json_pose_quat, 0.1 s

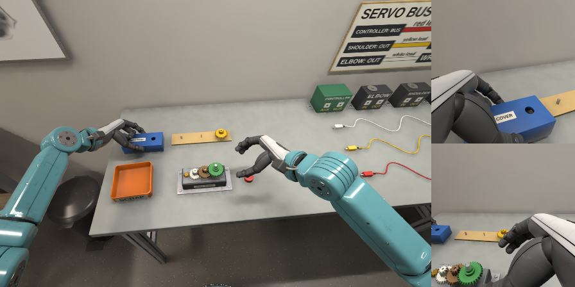R 448 -99 876, 12 70 -71, 99 -16 0, 62, tips 15 8 125, 22 85 126, 4 85 126. L 604 199 799, 1 -67 -74, -100 -1 0, 31, tips 15 -17 124, 14 -81 125, 6 -45 63. Base. Camera 152 -6 1334, 62 -5 -79, -9 -100 0
{"right": {"position": [0.448, -0.099, 0.876], "rotation": [0.247, -0.705, -0.597, -0.293], "gripper": 0.062, "thumb": [0.015, 0.008, 0.125], "index": [0.022, 0.085, 0.126], "middle": [0.004, 0.085, 0.126]}, "left": {"position": [0.604, 0.199, 0.799], "rotation": [0.253, 0.663, -0.657, 0.255], "gripper": 0.031, "thumb": [0.015, -0.017, 0.124], "index": [0.014, -0.081, 0.125], "middle": [0.006, -0.045, 0.063]}, "base": [0.000, 0.000, 0.000]}

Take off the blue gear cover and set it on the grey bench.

{"right": {"middle": [0.004, 0.086, 0.126]}, "left": {"position": [0.603, 0.199, 0.793], "rotation": [0.252, 0.664, -0.656, 0.254], "gripper": 0.016, "thumb": [0.017, -0.049, 0.115], "index": [0.018, -0.049, 0.117], "middle": [0.006, -0.044, 0.064]}}
